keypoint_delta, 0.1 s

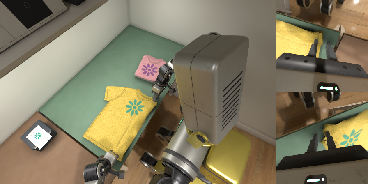R 98 791 420, -19 94 -29, -56 -34 -75, 26. L -135 790 68, 19 94 28, -51 34 -79, 26. Base. Camera 1595, -2 86 51, 100 2 0

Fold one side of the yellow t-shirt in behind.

R504498506500500500500500500 L495498493 B500500500
